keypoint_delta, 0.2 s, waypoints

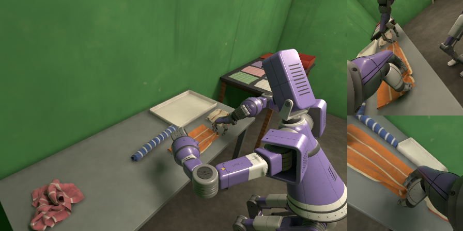R 335 827 1055, 0 100 0, -78 0 63, 44, tips 15 18 124, 21 77 125, 4 77 125, -13 77 122. L 137 825 835, 0 100 0, -66 0 -75, 38, tips 15 -20 124, 21 -74 125, 4 -74 125, -12 -75 122. Base. Camera 1702, 3 56 83, 100 -5 0

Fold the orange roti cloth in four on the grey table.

R494478502503501498495500504t500496500i500503500m500503500r500503500 L502480503496499494505499504t500505500i500496500m500496500r500496500 B500500500
